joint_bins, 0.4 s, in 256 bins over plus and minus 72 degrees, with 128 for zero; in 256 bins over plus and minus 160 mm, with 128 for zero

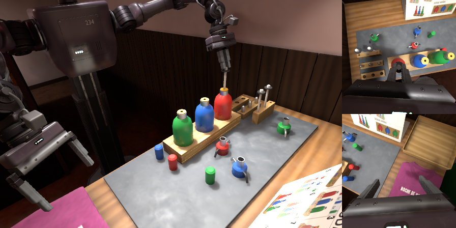R joints 115 49 -123 84 -50 14 -79, 646 -278 255, 39 22 -89, 48 -88 0, 110. L joints 132 71 -126 98 -68 8 -77, 553 390 307, 39 -10 -91, -26 -97 0, 13. Torso joints 783. Base. Camera 1024 -270 585, -68 51 -53, 64 76 -8

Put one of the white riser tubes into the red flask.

128 128 128 128 128 128 128 255 111 131 131 129 140 120 126 19 128 128 128 128
